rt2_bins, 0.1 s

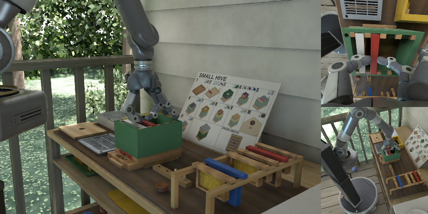R 476 -228 145, 0 0 -100, 81 -59 0, 12, tips 0 -19 158, 30 118 162, 0 16 161, -30 117 164. Base. Camera -542 -611 445, 93 30 -23, 30 -95 0

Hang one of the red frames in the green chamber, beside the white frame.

0 128 128 128 128 128 128 225 128 127 128 128 128 128 128 129 128 128 127 129 128 128 128
